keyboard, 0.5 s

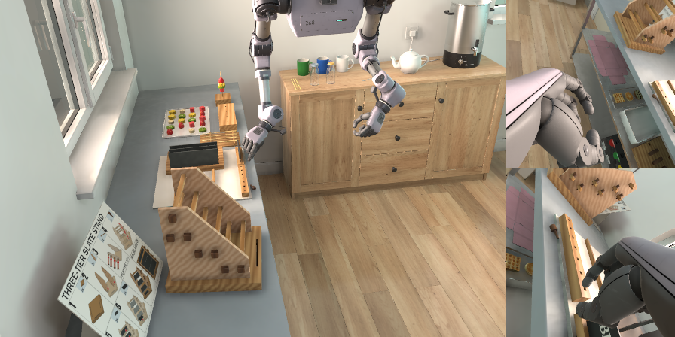R -73 1023 1879, -43 89 -12, -39 -31 -87, 11, tips 15 28 125, 22 64 126, 5 43 74, -11 40 66, -27 38 60. L 365 888 1814, -78 56 29, 5 -40 91, 11, tips 15 -28 108, 22 -65 109, 5 -44 74, -11 -40 66, -27 -38 59. Base. Camera 1083, -3 50 87, 100 6 0

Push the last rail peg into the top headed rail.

R> a16 f34 s1 q1 L> x1
